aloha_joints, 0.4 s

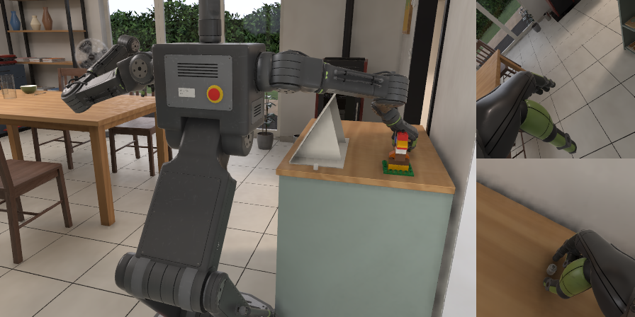R joints 70 62 -88 69 43 -61 115, 568 -568 831, 33 5 -94, 13 -99 0, 19, tips 15 23 124, 15 70 126, 6 43 74, -10 40 66, -22 39 60. L joints -3 69 34 118 72 -90 15, 389 444 1028, 0 0 -100, -100 0 0, 96, tips 15 12 123, 21 -106 124, 4 -106 125, -13 -107 122, -28 -104 102. Torso joints 402. Base. Camera -1017 -465 1265, 89 33 -31, 35 -94 0
[-0.059, 1.196, 0.589, 2.067, 1.252, -1.576, 0.269, 1.00, 0.015, 0.012, 0.123, 0.021, -0.106, 0.124, 0.004, -0.106, 0.125, -0.013, -0.107, 0.122, -0.028, -0.104, 0.102, 1.216, 1.084, -1.531, 1.203, 0.757, -1.058, 2.003, 0.20, 0.015, 0.023, 0.124, 0.015, 0.070, 0.126, 0.006, 0.043, 0.074, -0.010, 0.040, 0.066, -0.022, 0.039, 0.060, 0.402, 0.000, 0.000, 0.000]

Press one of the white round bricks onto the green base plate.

[-0.059, 1.197, 0.588, 2.067, 1.252, -1.576, 0.269, 1.00, 0.015, 0.012, 0.123, 0.021, -0.106, 0.124, 0.004, -0.106, 0.125, -0.013, -0.107, 0.122, -0.028, -0.104, 0.102, 1.215, 1.083, -1.531, 1.203, 0.755, -1.059, 2.007, 0.12, 0.015, 0.029, 0.124, 0.015, 0.064, 0.126, 0.006, 0.043, 0.074, -0.010, 0.040, 0.066, -0.021, 0.039, 0.060, 0.402, 0.000, 0.000, 0.000]
